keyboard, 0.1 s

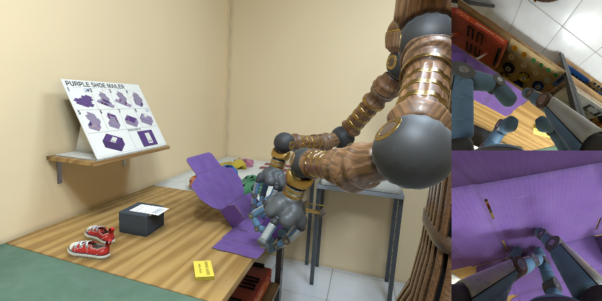R 167 442 1292, -25 97 -5, -95 -25 -17, 0, tips 0 29 160, 31 5 189, -1 37 190, -31 3 188. L 149 435 934, -25 95 18, 77 31 -55, 15, tips 0 0 179, 34 0 132, 0 -34 132, -34 0 132. Base. Camera 471, 1 16 99, 100 -3 0

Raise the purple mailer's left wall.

R> index 1 0 0 ring 1 0 -1 L> a1 f13 q1
